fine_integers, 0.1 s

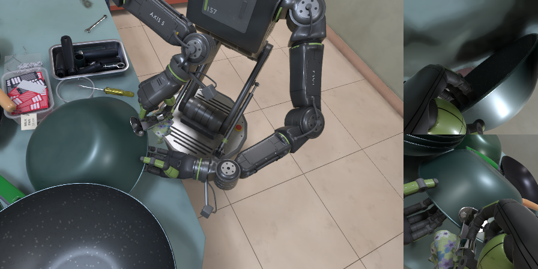R 502 15 164, -1 0 -100, 82 -57 0, 0, tips 20 36 107, 21 53 108, 6 45 62, -10 43 56, -22 42 51. L 610 47 130, 41 -77 49, 4 55 84, 31, tips 16 -26 123, 21 -70 125, 4 -72 125, -12 -72 122, -28 -75 110. Camera 849 244 750, -53 -15 -83, -48 86 16
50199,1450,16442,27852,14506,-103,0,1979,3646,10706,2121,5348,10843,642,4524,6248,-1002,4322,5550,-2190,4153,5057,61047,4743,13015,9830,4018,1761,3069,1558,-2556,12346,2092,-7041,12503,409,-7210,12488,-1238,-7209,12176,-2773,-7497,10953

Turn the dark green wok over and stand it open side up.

50203,1462,16558,27839,14549,-81,35,1952,4746,10064,2073,4261,9966,639,4447,6302,-1014,4350,5529,-2123,4071,5119,61712,3739,14081,9831,4021,1770,1426,1658,-4056,11946,2092,-6041,12303,409,-6610,12388,-1241,-7157,12178,-2766,-7419,10953
